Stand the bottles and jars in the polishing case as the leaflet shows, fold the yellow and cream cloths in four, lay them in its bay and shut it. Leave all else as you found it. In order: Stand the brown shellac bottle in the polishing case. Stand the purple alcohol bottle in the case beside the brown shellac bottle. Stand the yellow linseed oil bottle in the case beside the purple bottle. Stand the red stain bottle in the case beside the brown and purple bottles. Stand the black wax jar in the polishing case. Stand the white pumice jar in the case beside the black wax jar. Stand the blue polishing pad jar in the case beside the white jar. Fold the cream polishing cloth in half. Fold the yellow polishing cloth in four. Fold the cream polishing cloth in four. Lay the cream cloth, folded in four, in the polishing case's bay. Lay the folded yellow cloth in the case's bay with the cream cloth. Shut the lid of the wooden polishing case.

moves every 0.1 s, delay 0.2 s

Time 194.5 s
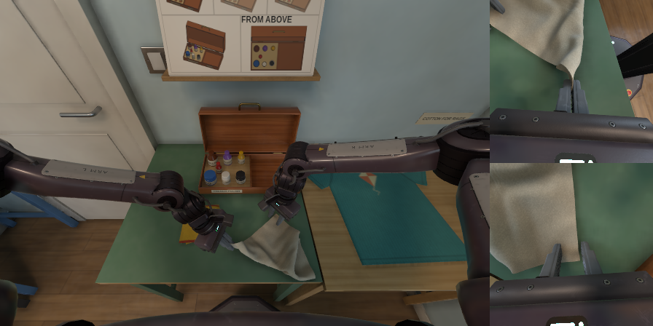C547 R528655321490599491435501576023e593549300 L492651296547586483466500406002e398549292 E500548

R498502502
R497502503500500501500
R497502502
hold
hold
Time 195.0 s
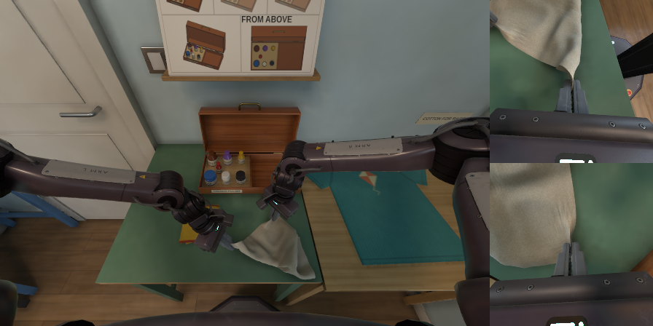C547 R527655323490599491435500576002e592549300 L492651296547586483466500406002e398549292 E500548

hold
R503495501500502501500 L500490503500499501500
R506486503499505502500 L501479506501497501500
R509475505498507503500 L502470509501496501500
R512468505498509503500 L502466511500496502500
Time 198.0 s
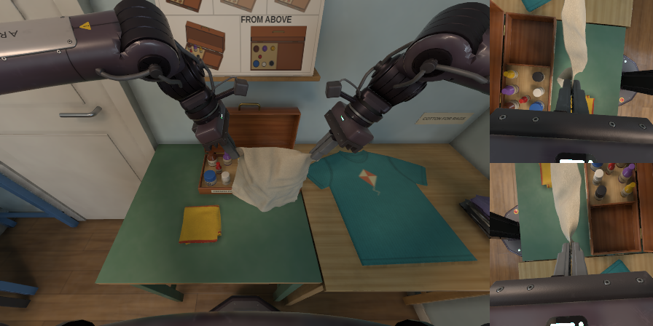C547 R545583331456590500500500600002e619526269 L496582330541591500500500400002e405516286 E500548

hold
hold
hold
hold
hold
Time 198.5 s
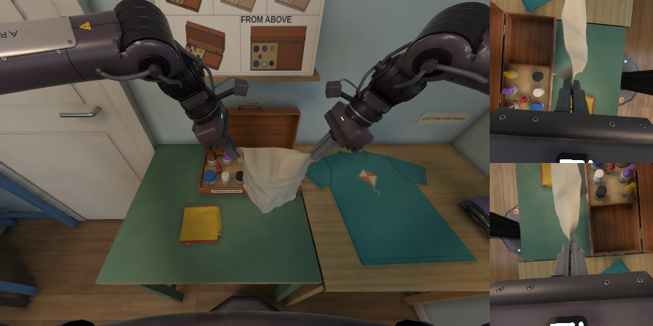C547 R545583331456590500500500600002e619526269 L496582330541591500500500400002e405516286 E500548

hold
hold
hold
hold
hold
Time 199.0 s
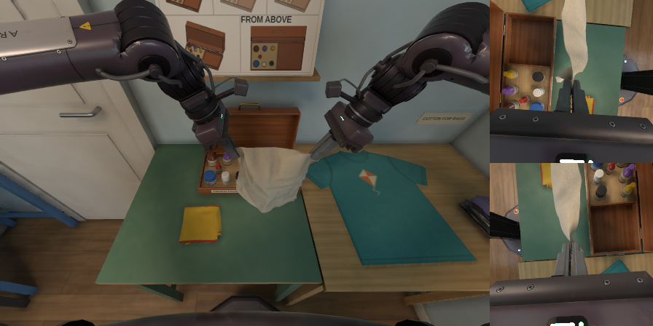C547 R545583331456590500500500600002e619526269 L496582330541591500500500400002e405516286 E500548

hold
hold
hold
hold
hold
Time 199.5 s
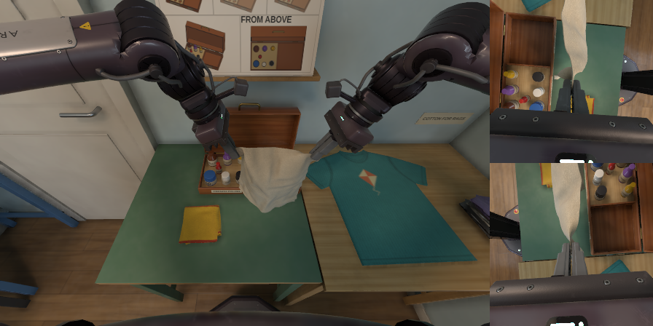C547 R545583331456590500500500600002e619526269 L496582330541591500500500400002e405516286 E500548

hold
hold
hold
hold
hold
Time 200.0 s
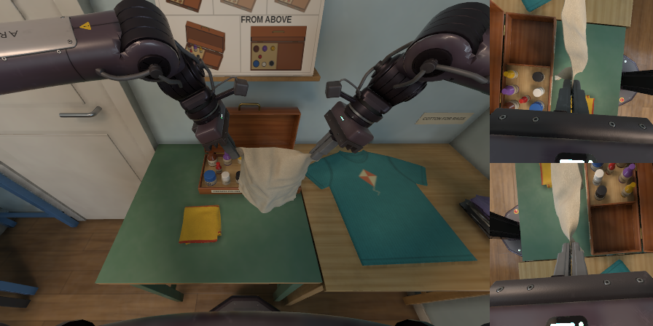C547 R545583331456590500500500600002e619526269 L496582330541591500500500400002e405516286 E500548

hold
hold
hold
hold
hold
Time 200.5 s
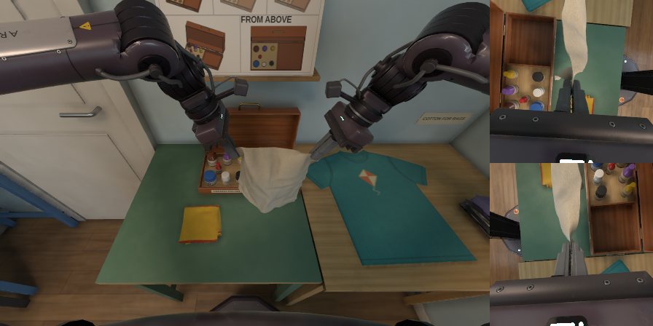C547 R545583331456590500500500600002e619526269 L496582330541591500500500400002e405516286 E500548

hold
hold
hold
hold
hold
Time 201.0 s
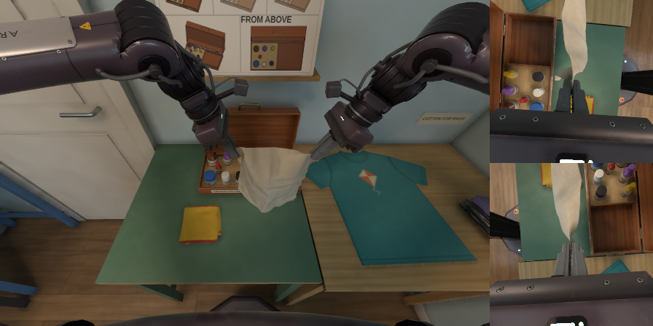C547 R545583331456590500500500600002e619526269 L496582330541591500500500400002e405516286 E500548

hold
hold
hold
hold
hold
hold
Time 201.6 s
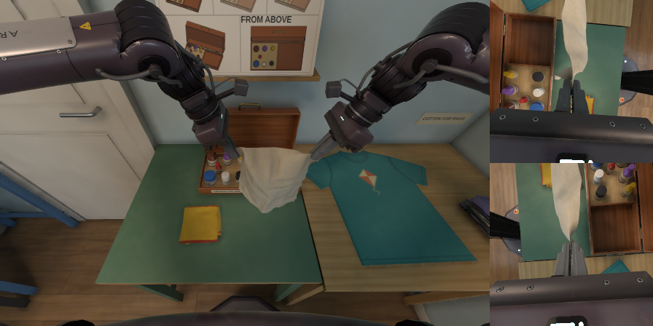C547 R545583331456590500500500600002e619526269 L496582330541591500500500400002e405516286 E500548

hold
R500499503500500498500 L496499503500500501500
R501499507500500496500e490489509 L494499507500500503500
R501499510500500495500e487484509 L493499510500499503500
R501498510500500495500e487486510 L493499510501499503500
R501498509501500495500e487488509 L493499509501500503500
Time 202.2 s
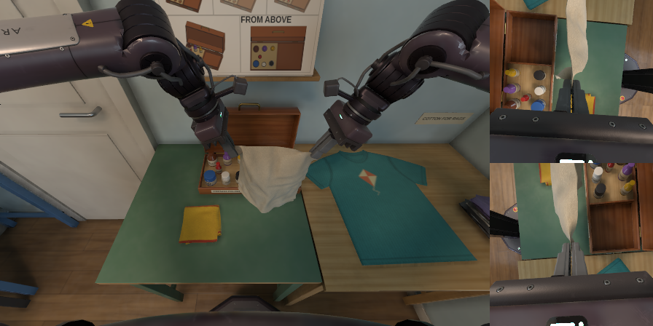C547 R546583333459591500499500600002e617524271 L495582332539592500500500400002e406515287 E500548

R502499507501501496500e488489507 L495499507500500503500
R501499503 L497499503
R501499500500500499500
L498499499
R500499499
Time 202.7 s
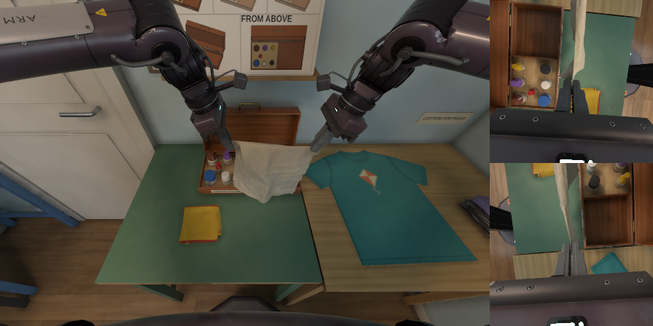C547 R547582337465594500500500600002e613518273 L493581337534594500500500400002e410512287 E500548

hold
hold
hold
hold
hold
